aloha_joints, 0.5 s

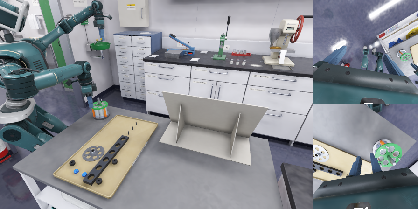R joints 103 72 -106 125 -89 85 57, 363 -291 135, 0 0 -100, 7 100 0, 27. L joints 119 30 -90 60 -75 115 -147, 530 233 405, 0 0 -100, 0 -100 0, 110. Torso joints 372. Base. Camera 388 -1202 592, 33 81 -49, 92 -38 -2
[2.075, 0.519, -1.569, 1.041, -1.302, 2.004, -2.558, 1.00, 1.803, 1.248, -1.848, 2.179, -1.545, 1.479, 0.993, 0.24, 0.372, 0.000, 0.000, 0.000]

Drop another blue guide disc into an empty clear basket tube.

[2.075, 0.519, -1.569, 1.042, -1.303, 2.004, -2.557, 1.00, 1.794, 1.615, -1.804, 2.142, -1.585, 1.572, 0.592, 0.24, 0.372, 0.000, 0.000, 0.000]
